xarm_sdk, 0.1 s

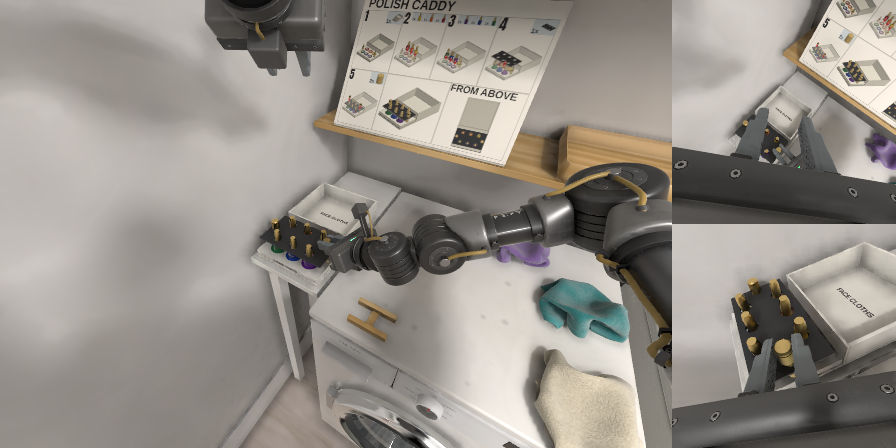R 607 -8 86, 68 56 -46, 64 -77 0, 19. L 565 37 469, 78 -8 -63, -11 -99 -1, 35. Base. Head -3 41. Camera 134 -4 558, 75 -4 -66, -5 -100 0
right.set_servo_cartesian([606.5, -7.8, 85.6, -179.8, -62.5, 39.3])
right.set_gripper_position(143)
left.set_servo_cartesian([565.2, 37.4, 468.9, -179.4, -51.2, -6.6])
left.set_gripper_position(270)
base.move(0.0, 0.0, 0.0)
head.move(-3.0, 41.3)

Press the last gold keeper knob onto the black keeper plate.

right.set_servo_cartesian([606.2, -7.8, 82.6, -179.7, -62.5, 39.2])
right.set_gripper_position(71)
left.set_servo_cartesian([565.1, 37.5, 468.9, -179.4, -51.2, -6.6])
head.move(-2.9, 41.2)
